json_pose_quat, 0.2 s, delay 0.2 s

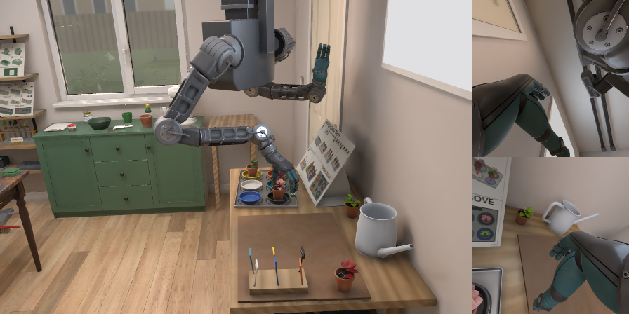R 264 -155 1044, 0 0 -100, 100 -10 0, 85, tips 15 -3 124, 21 97 125, 4 97 126, -13 97 122. L 235 227 1481, 35 -84 42, -1 -45 -89, 96, tips 15 12 123, 21 -106 124, 4 -106 125, -13 -107 122. Base. Camera 893 -1374 1688, -54 77 -36, 83 56 -4
{"right": {"position": [0.264, -0.155, 1.044], "rotation": [0.001, 0.742, 0.671, 0.000], "gripper": 0.085, "thumb": [0.015, -0.003, 0.124], "index": [0.021, 0.097, 0.125], "middle": [0.004, 0.097, 0.126], "ring": [-0.013, 0.097, 0.122]}, "left": {"position": [0.235, 0.227, 1.481], "rotation": [0.088, -0.151, 0.517, -0.838], "gripper": 0.096, "thumb": [0.015, 0.012, 0.123], "index": [0.021, -0.106, 0.124], "middle": [0.004, -0.106, 0.125], "ring": [-0.013, -0.107, 0.122]}, "base": [0.000, 0.000, 0.000]}

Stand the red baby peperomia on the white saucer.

{"right": {"position": [0.344, -0.224, 1.045], "rotation": [0.001, 0.737, 0.676, 0.003], "middle": [0.004, 0.096, 0.126], "ring": [-0.012, 0.096, 0.122]}}
